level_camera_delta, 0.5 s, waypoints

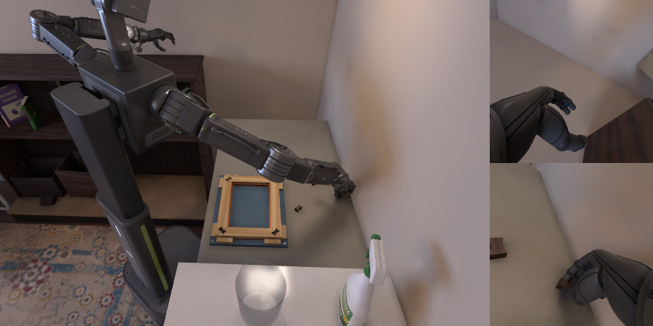R 374 877 794, 0 100 0, 78 0 62, 8, tips 13 27 104, 20 48 105, 5 49 105, -8 33 50, -18 33 45. L -373 501 1419, 41 78 48, -81 55 -21, 45, tips 12 -10 104, 20 -68 105, 5 -68 105, -9 -33 56, -18 -33 50. Base. Camera 881, -1 66 75, 100 1 0

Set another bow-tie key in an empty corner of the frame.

R466448508500499491492t501510497i499495498m500495498r500501498l500501498 L501500500500500500500t500500500i500500500m500500500r500500500l500500500
